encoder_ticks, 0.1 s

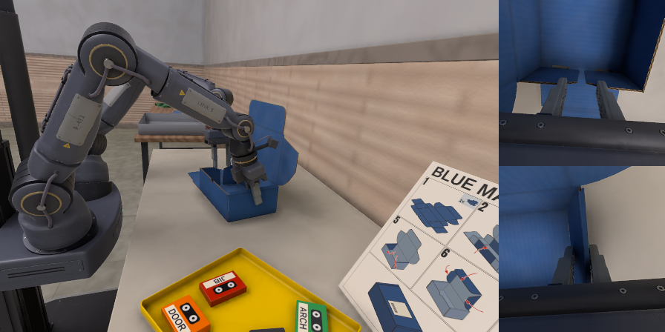R joints -8 30 -4 91 -21 44 4, 564 -203 58, 31 6 -95, 18 -98 -1, 19. L joints -15 41 16 77 -26 71 -42, 515 24 90, 2 -9 -100, -98 -18 -1, 39. Torso joints 381. Base. Camera 304 -878 397, 31 90 -32, 95 -31 6
1962,2387,1998,3081,1806,2549,2095,19,1878,2516,2235,2924,1755,2857,1573,39,381,0,0,2048

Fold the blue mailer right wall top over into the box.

1970,2409,1990,3095,1798,2515,2098,13,1880,2524,2232,2927,1754,2854,1573,40,379,0,0,2048
